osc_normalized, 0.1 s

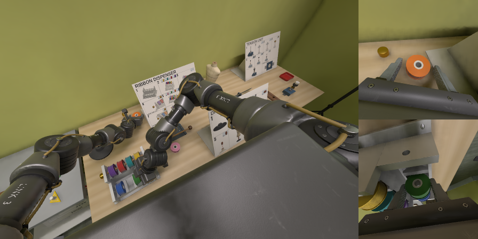R 303 98 72, 4 55 -83, -99 -7 -9, 57. L 707 11 26, 78 -30 -55, -36 -93 0, 77. Base. Camera 115 -31 737, 51 -25 -83, -44 -90 0

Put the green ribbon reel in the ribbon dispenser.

[-0.002, 0.000, -0.016, 0.000, 0.000, 0.000, -0.28, -0.002, -0.003, -0.012, 0.000, 0.000, 0.000, 0.17, 0.000, 0.000, 0.000]
